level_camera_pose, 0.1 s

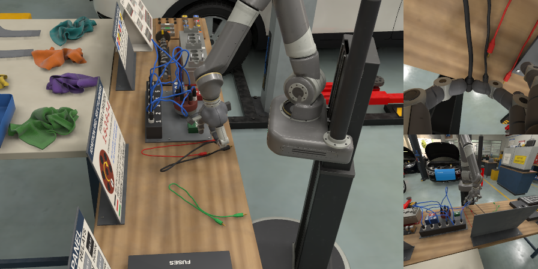R 95 1083 1423, 17 98 6, -38 1 92, 8, tips 0 -19 159, 30 94 177, 0 12 161, -30 94 176. Base. Camera 1171, 2 60 80, 100 -3 0
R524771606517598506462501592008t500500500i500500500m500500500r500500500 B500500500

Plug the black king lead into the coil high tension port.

R525772618512599504463500593000t500517489i500499500m500474482
